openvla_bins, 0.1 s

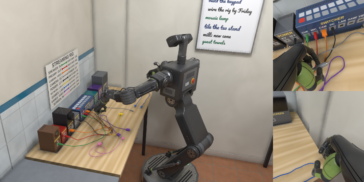R 119 -110 2329, -43 89 13, -51 -36 78, 11, tips 17 29 106, 17 65 108, 6 44 74, -10 41 66, -21 39 59. L -274 172 1880, 20 73 65, 98 -19 -8, 1, tips 19 -34 106, 20 -55 108, 7 -45 62, -10 -43 55, -22 -42 51. Base. Camera 1826, 4 -91 -42

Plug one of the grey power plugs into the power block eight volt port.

128 128 128 128 128 128 30 128 128 128 128 128 128 128 128 128 128 128 128 128 128 128 125 131 123 128 115 120 0 128 128 128 128 128 128 128 128 128 128 128 128 128 128 128 128 128 128
